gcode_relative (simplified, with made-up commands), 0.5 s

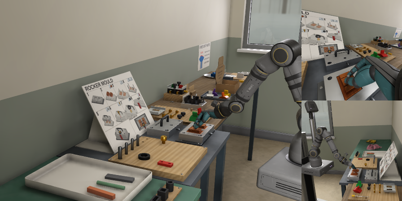R 541 7 44, 43 49 -75, 79 -61 5, 0, tips 13 30 105, 13 49 106, 6 38 55. Base. Camera -260 1368 557, 60 -76 -25, -78 -62 2

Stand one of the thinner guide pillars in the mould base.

G91 G1 X0.0 Y0.0 Z0.0 A0.0 B0.0 C0.0 S13.2
M100 (thumb) -0.3 -9.0 0.2
M100 (index) -1.0 9.0 0.1
M100 (middle) 0.0 -0.5 3.4
